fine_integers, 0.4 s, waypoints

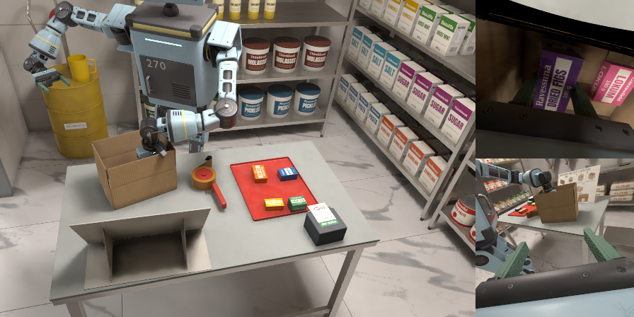R 230 -507 232, 39 91 -17, 92 -39 1, 96. L 456 97 82, 0 1 -100, 75 -66 0, 54. Base. Camera 1545 739 1124, -76 -20 -61, -30 95 6
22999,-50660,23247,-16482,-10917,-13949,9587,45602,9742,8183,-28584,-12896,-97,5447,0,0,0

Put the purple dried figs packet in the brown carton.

23004,-50667,23229,-16395,-10953,-14007,9587,45467,9813,7154,-28693,-12815,-49,6847,-1,-1,1
